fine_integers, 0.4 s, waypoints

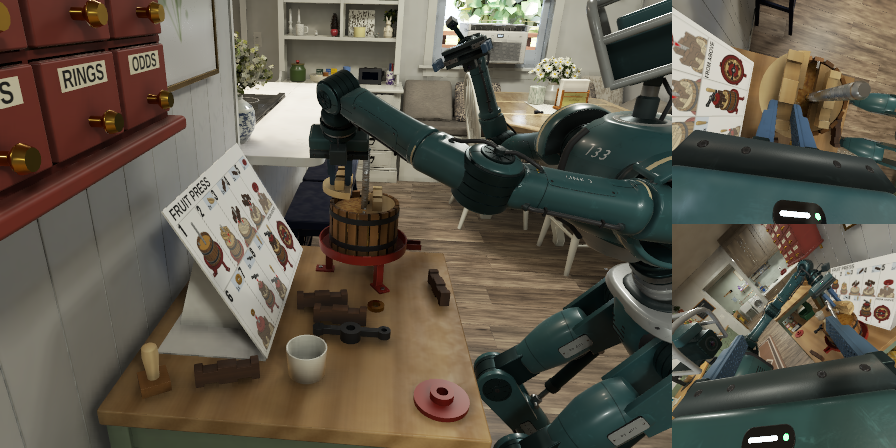R 325 -323 446, 30 95 -7, 86 -30 -41, 110. L 585 -6 232, 0 -45 -89, -100 0 0, 19. Base. Camera 520 965 550, 7 -92 -40, -100 -8 2
32540,-32309,44567,-16086,-7183,-10934,11000,58532,-642,23167,19600,-19574,4647,1948,0,0,0

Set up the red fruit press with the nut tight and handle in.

32525,-32266,44581,-16089,-7188,-10933,11000,56025,-1289,21090,19704,-19491,4724,48,3,0,-1
